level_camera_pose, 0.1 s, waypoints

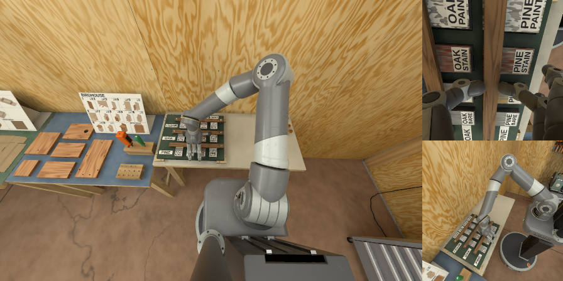R -99 821 437, 0 100 0, -4 0 -100, 20, tips 0 -24 159, 30 96 176, 0 18 161, -30 95 176. Base. Camera 879, 0 87 50, 100 0 0
R475705359500600500496500400020t500500500i500500500m500500500r500500500 B500500500

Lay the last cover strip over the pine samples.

R475706359500600500496500400005t500508496m500488494 B500500499
